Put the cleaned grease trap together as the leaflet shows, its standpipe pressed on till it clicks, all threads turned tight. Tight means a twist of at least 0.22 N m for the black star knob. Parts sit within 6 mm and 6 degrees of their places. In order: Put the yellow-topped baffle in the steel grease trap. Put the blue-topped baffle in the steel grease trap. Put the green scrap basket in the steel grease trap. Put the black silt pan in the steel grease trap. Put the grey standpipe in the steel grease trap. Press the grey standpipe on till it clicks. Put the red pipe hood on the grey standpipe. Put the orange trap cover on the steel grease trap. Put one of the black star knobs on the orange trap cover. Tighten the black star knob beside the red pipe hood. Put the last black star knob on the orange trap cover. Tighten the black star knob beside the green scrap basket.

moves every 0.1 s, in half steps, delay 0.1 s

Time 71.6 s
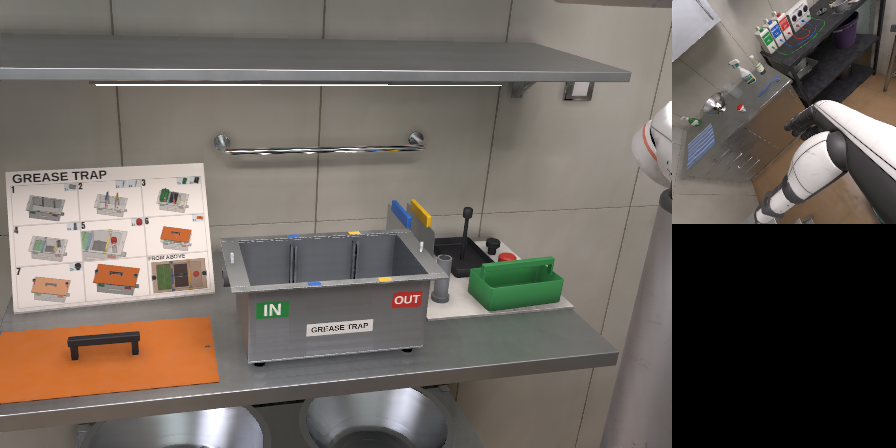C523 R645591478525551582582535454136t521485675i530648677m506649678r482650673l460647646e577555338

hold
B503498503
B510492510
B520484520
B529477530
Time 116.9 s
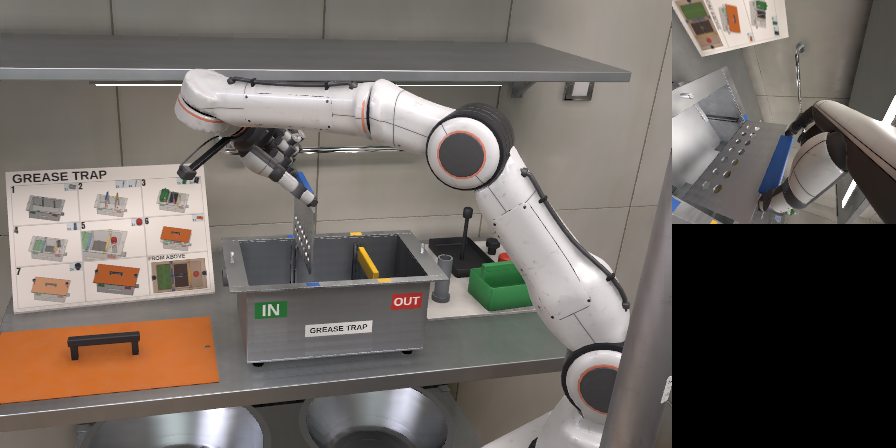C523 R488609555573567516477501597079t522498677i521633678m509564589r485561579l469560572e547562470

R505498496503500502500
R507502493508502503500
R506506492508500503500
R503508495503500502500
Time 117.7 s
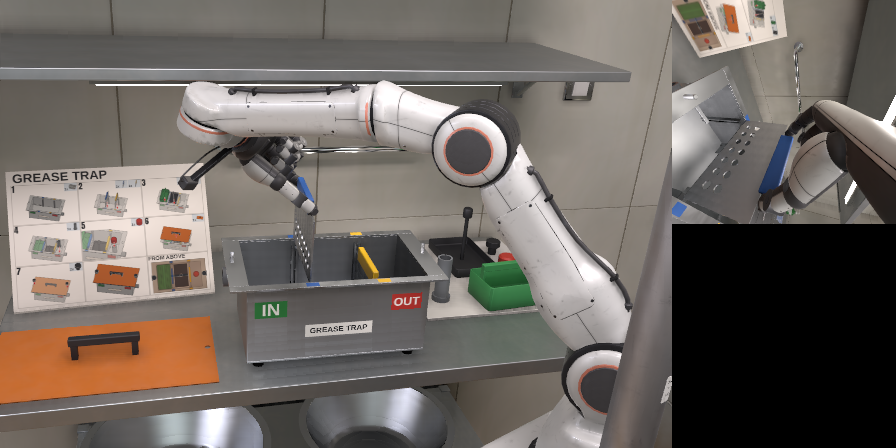C523 R489612554572567519478497597079t522498677i521633678m509564589r485561579l469560572e549561468

R502508504496500499500
R501506506497500501500
R501506503497500501500
R502508501
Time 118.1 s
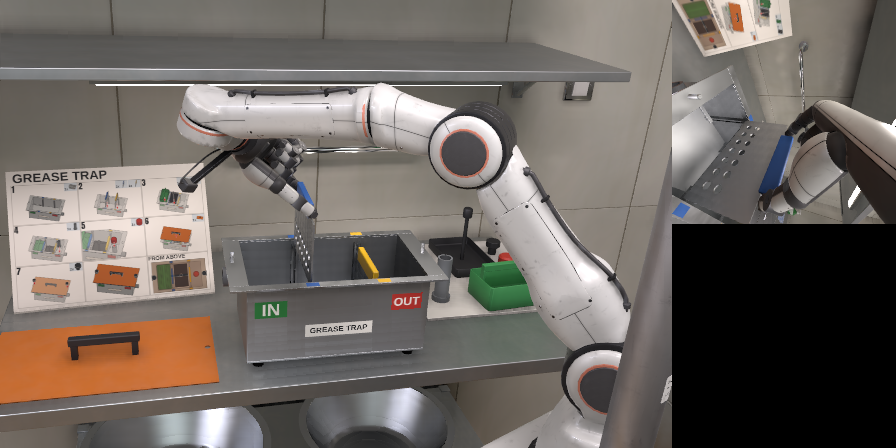C523 R488615554572567517478500597079t522498677i521633678m509564589r485561579l469560572e548562469

R503510499
R504508498
R503508499
R503504499
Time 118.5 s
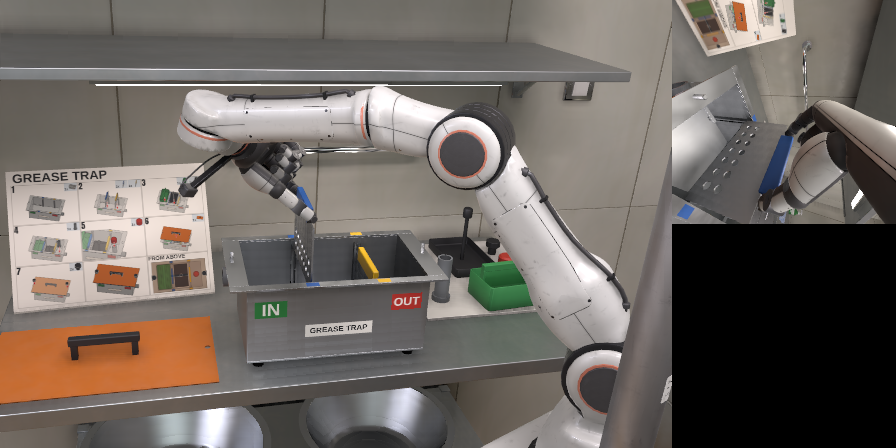C523 R488617554572567516478500597079t522498677i521633678m509564589r485561579l469560572e547562470

Rt498524501
hold
hold
R504510501499500504500
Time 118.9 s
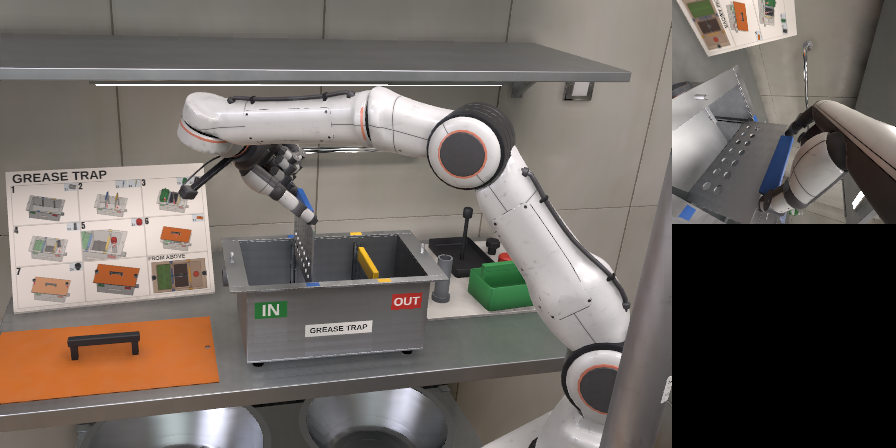C523 R488618554572567516478500597079t521498677i521633678m509564589r485561579l469560572e547562470

R504522501497500508500
R507530500497500512500
R507530500497498515500
R508526498496498521500
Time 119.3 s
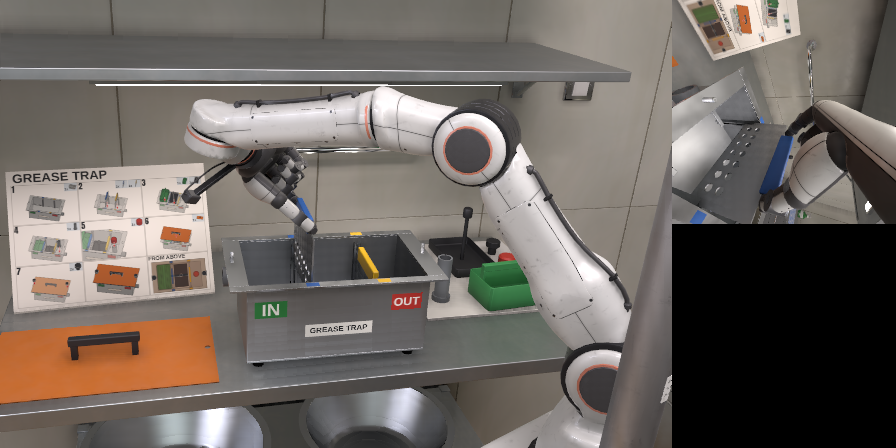C523 R489625555567573515477500597079t520498677i521633678m509564589r485561579l469560572e550560469

R509522501494500527500t500524501
R509516501492500531500
R509514501493500529500
R510512499494500530500
